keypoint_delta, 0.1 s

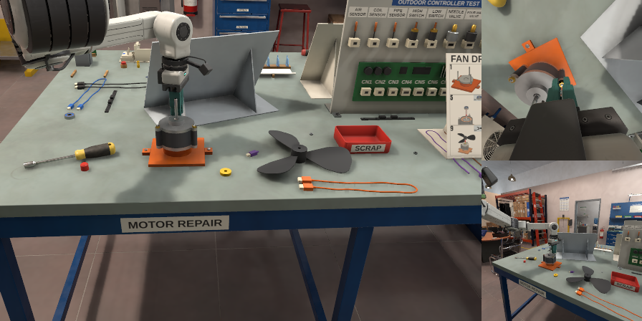R -159 492 1100, 0 100 0, 14 0 99, 9. Base. Camera 1479, 2 51 86, 100 -4 0

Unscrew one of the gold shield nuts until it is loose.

R501499501516501490485501507 B500500500
